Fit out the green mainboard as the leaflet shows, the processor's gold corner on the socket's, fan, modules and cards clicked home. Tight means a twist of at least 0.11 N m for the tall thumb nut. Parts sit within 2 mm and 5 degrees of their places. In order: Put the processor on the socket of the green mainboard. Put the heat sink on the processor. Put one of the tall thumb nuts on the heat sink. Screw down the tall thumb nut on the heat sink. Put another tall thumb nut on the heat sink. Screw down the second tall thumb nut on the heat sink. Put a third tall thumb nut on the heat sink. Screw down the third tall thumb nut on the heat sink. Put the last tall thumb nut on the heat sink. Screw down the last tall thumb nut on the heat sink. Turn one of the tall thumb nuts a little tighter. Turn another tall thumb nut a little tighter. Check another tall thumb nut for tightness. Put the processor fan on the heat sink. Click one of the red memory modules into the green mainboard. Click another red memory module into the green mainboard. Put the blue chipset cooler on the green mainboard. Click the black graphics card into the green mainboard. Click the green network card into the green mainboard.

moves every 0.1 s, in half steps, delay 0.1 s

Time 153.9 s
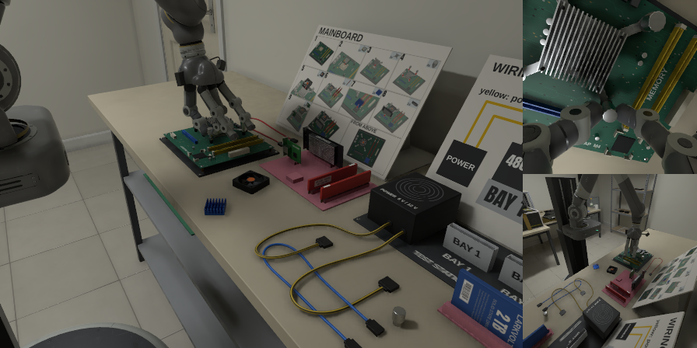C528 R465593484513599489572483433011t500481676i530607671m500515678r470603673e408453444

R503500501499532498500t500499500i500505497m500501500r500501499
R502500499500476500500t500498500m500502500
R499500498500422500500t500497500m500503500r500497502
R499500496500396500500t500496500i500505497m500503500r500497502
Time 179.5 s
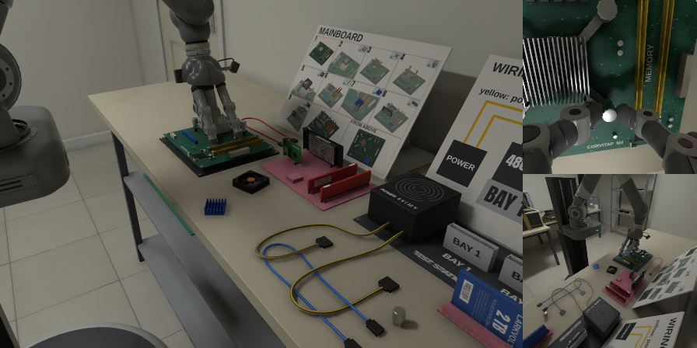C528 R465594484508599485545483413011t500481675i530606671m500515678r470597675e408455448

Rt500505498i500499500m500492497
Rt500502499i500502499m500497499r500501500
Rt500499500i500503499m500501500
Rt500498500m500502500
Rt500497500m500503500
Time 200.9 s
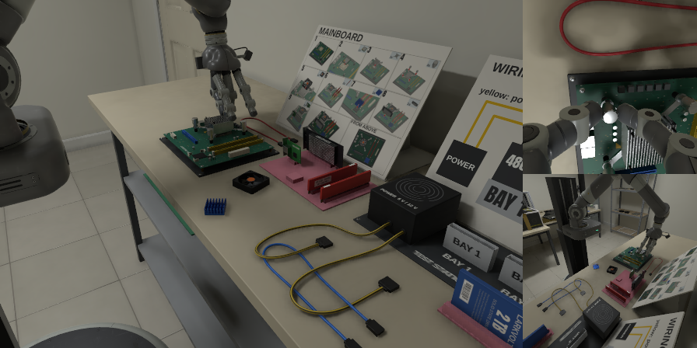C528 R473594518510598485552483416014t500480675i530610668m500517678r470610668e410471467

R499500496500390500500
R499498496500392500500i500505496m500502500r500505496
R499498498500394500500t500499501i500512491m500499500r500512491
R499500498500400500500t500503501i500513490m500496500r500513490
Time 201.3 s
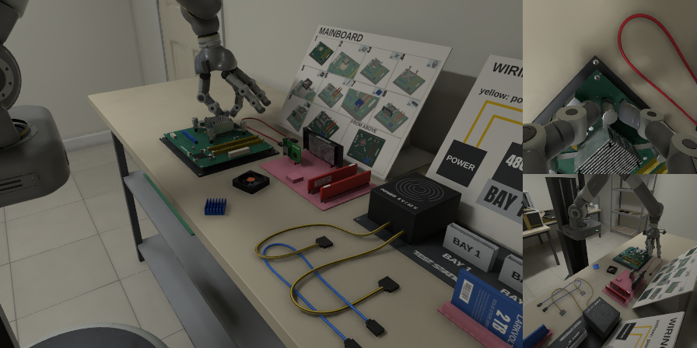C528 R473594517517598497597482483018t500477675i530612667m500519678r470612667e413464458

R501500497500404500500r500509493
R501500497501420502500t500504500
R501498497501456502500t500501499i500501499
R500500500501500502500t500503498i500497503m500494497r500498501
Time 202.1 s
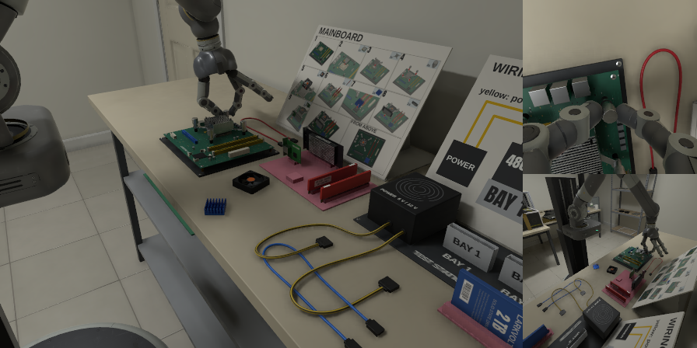C528 R473594517517598505595483525012t500480675i530619662m500515677r470620661e417462453

R501500504500608500500i500492506r500492505
R501500504499610498500i500492505r500492505
R501498504499610498500t500506498i500492505m500491497r500492505
R503498503500604500500t500504499m500493498
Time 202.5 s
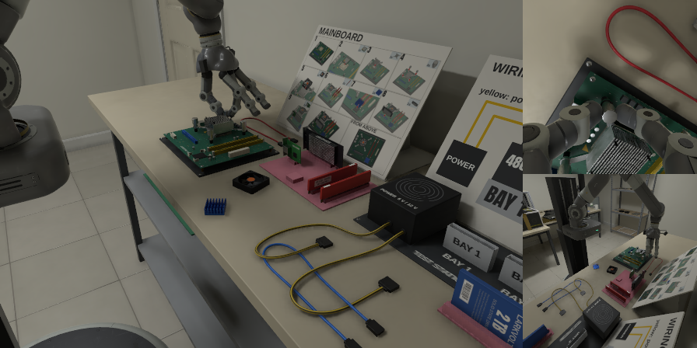C528 R473594517514599491582483446011t500480675i530610668m500515677r470610668e411467463

R503498501500568500500t500502500i500501499m500497499r500501500
Rt500499500i500505497m500501500r500505497
R500500500499464498500t500498500m500502500e506490487
R499500498500414500500t500496500m500503500
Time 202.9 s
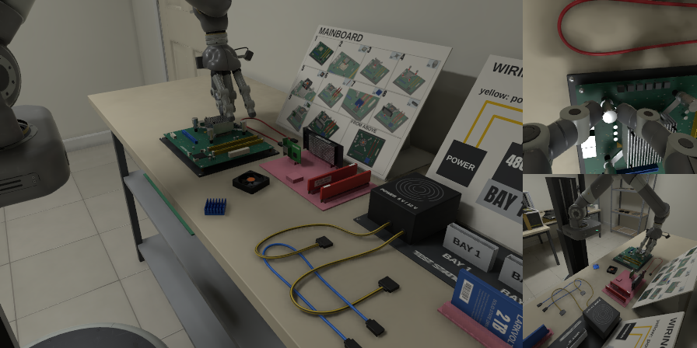C528 R473593517508599485545483412013t500480676i530608670m500516678r470608669e409471469

R499498496500394500500r500501499
R499500496500390500500
R497500497500392500500t500499500i500504497m500502500r500504497
R499500496500396500500t500502500i500514489m500497500r500514489
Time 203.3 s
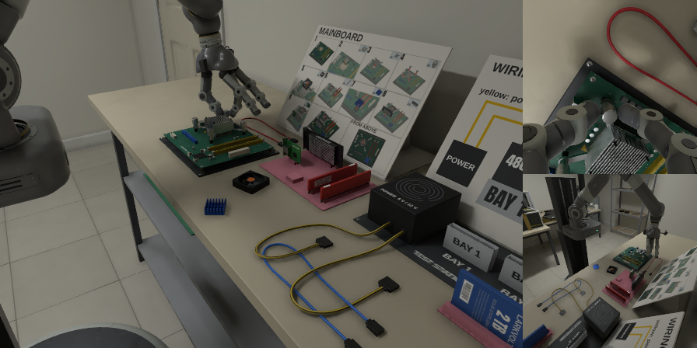C528 R473594517516598494593483467018t500477676i530611668m500519678r470611667e412465460

R499500496500400500500t500504500m500496500
R501500497500404500500
R501500497501428502500t500504501i500503497r500504497
R501498497501464502500t500501500m500496499r500501500
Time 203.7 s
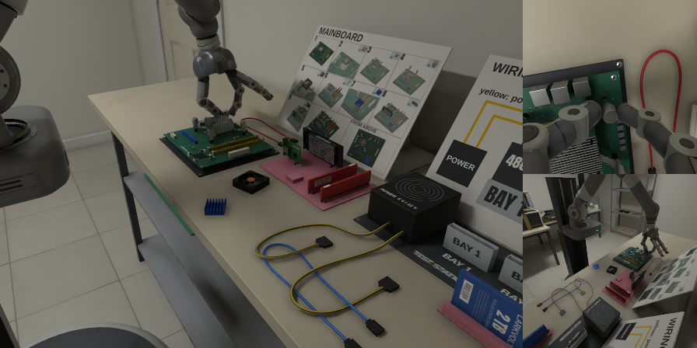C528 R473594517516598507589482543014t500480676i530624658m500517678r470623658e419461450

R500500500500510500500t500503499i500497502m500492497r500497503
R501500502500560500500t500505497i500493506m500489495r500493506
R499500503500590500500i500493506m500490496r500493506
R499500503500600500500t500507497i500492506m500489496r500492506
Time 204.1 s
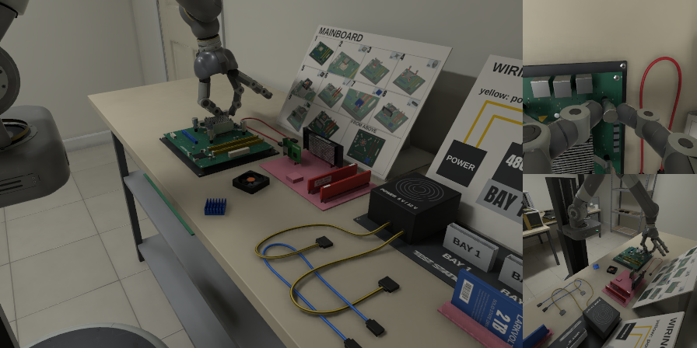C528 R473594517516598507591483538012t500480676i530622659m500515678r470622659e419461451

R499498503500604500500t500507498i500492506r500492506
R501498504500608500500i500492506r500492506
R501498504499608498500i500492505r500492505
R501498502499608498500i500492505r500492505
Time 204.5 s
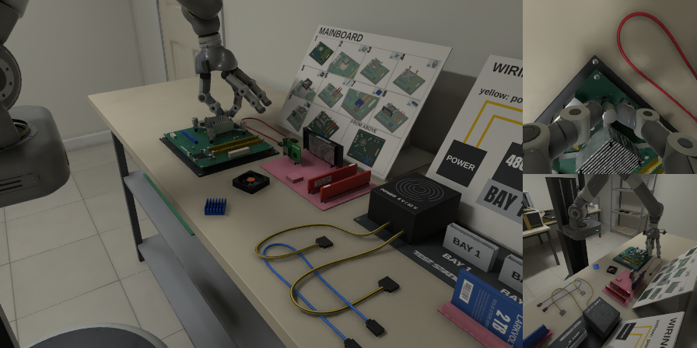C528 R473594517515599493590483460011t500480676i530612667m500515678r470613666e412466461

R503500501500598500500t500505498i500496503m500493497r500496503
R503500501500560500500t500501499i500503499m500498499r500503499
R503498501500512500500t500499500i500505497m500501500r500505497
R500498500500452500500t500497500m500502500r500504497
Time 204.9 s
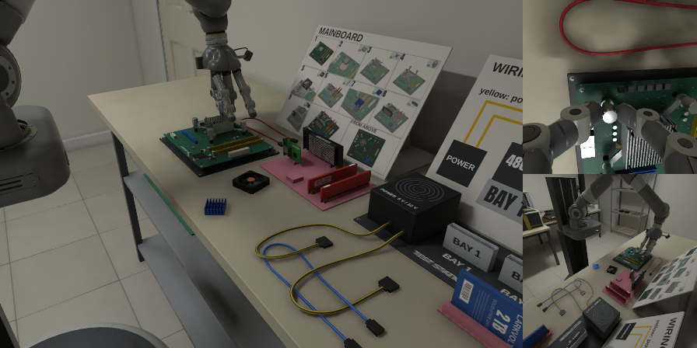C528 R473594517508599485544483412012t500480676i530608670m500516678r470608670e409472469

R499500498500406500500t500496500m500503500r500503497
R499500496500392500500t500496500i500500499r500504497e516466456
R497500497500390500500t500498500i500500499m500503500r500507495
R496500495500392500500i500502498m500503500r500508494
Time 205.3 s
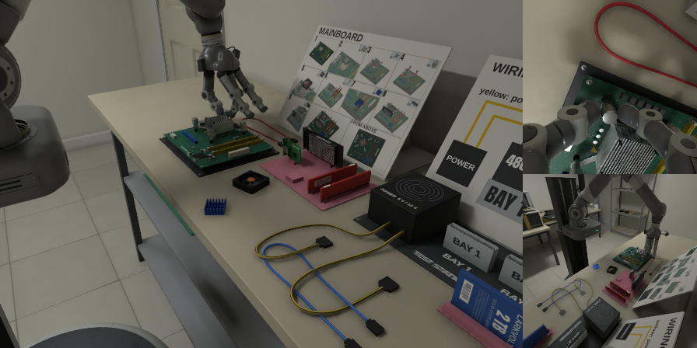C528 R473594518515599492585483451018t500477675i530606672m500518678r470608670e411467463

R499500496500396500500t500503501i500521484m500496500r500516487
R501500496500402500500t500504501
R501500497500406500500
R501500497501434502500t500501499m500498499
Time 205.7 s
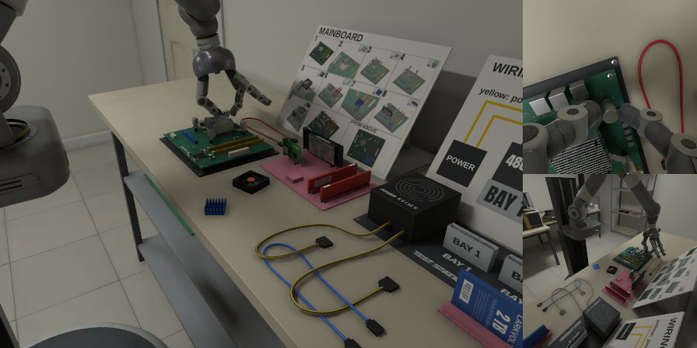C528 R473594517517598505594482529015t500479676i530616665m500517678r470618663e417461453

R502498499501472502500t500503498i500502498m500494497r500503497
R500500500501522502500t500506497i500496503m500489495r500498502
R498500501500568500500i500492507m500490496r500493505
R499498503500592500500i500491507r500492506
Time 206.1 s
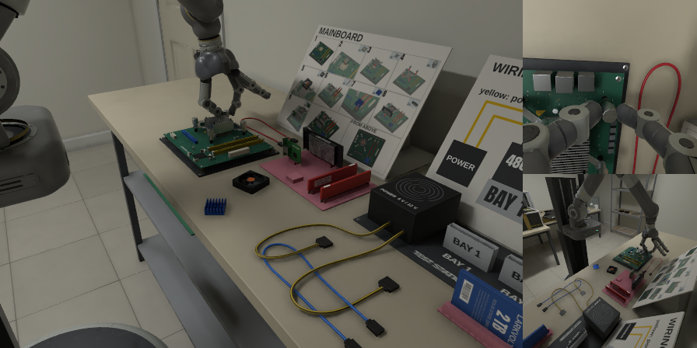C528 R473594517515599509585483549012t500480675i530620661m500516677r470620661e420461449

R499498503500602500500i500494505r500492506
R499498503499606498500i500495504r500492505
R501498504499608498500i500496503r500492505
R501498504499608498500
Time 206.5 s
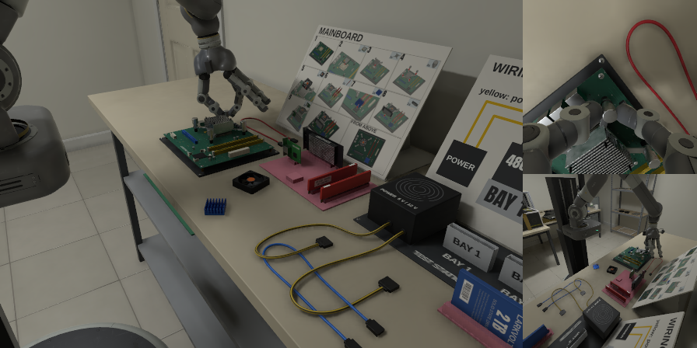C528 R473594517516599496596483476011t500480675i530611668m500515677r470611668e412464459

R503498501500608500500i500498501r500493504
R503498501500590500500
R503498501499546498500
R501498502499512498500i500497502r500496502
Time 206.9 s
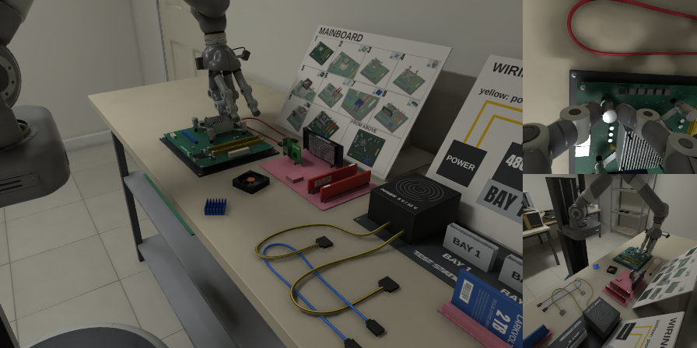C528 R473594517508599485550483415011t500480675i530607670m500515677r470602673e409471468

Ri500495503
hold
Rt500503499i500499500m500495498
R500498500500502500500t500501500i500503498m500499500r500501500
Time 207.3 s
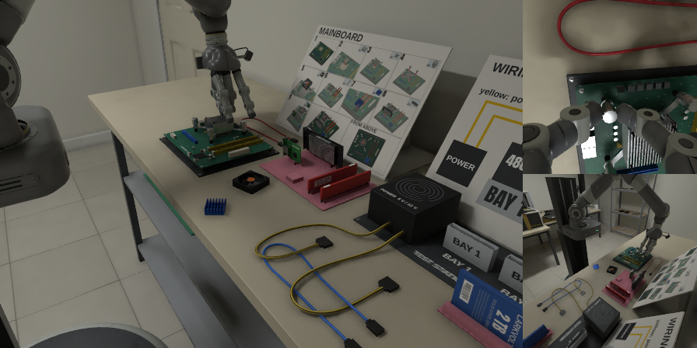C528 R473594517508598485545482412011t500480675i530604673m500515678r470599675e409472469

R500498500500486500500t500499500m500501500r500501499
R499500498500442500500t500497500m500502500
R499500496500404500500t500496500m500503500
R499498496500392500500e520466455
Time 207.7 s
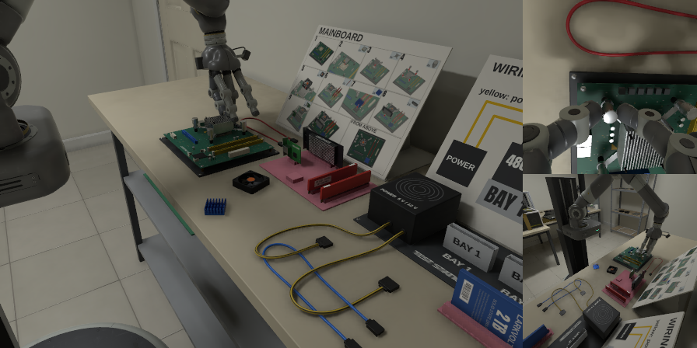C528 R473594518511598486561482423015t500479675i530606671m500517678r470599674e409470467

R499500498500392500500t500499500i500505497m500503500r500507497
R499500496500394500500i500509494r500511494
R499500496501396502500t500504501i500517486m500496500r500524483
R501500496501402502500
